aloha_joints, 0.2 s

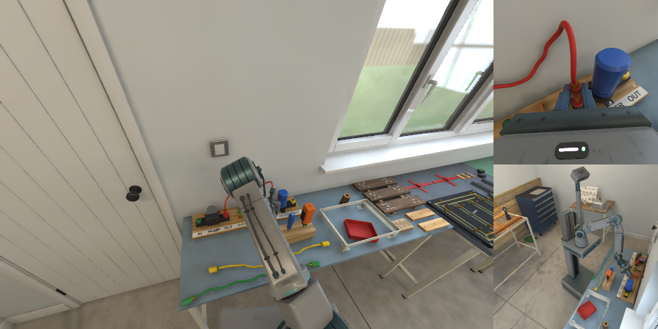R joints -28 58 -28 116 13 -41 25, 671 -18 108, 82 -23 -53, -27 -96 0, 20. Torso joints 577. Base. Camera 11 146 844, 81 -4 -59, -5 -100 0
[-0.490, 1.019, -0.489, 2.023, 0.235, -0.722, 0.432, 0.18, 0.577, 0.000, 0.000, 0.000]

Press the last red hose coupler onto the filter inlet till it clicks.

[-0.487, 1.052, -0.481, 2.008, 0.250, -0.735, 0.435, 0.00, 0.577, 0.000, 0.000, 0.000]
